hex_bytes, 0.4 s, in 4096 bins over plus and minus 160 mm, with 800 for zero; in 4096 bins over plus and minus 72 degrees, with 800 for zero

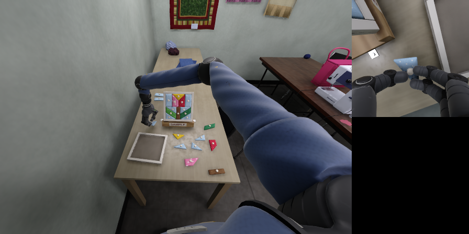R -204 762 733, 0 100 0, -51 0 -86, 5, tips 0 -16 158, 15 14 160, -15 10 159. Base. Head -17 43. Camera 810, 0 69 72, 100 0 0

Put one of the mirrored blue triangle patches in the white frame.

B5DBAA7437FE7F7788FB7800800800800800800800800800800800800800800
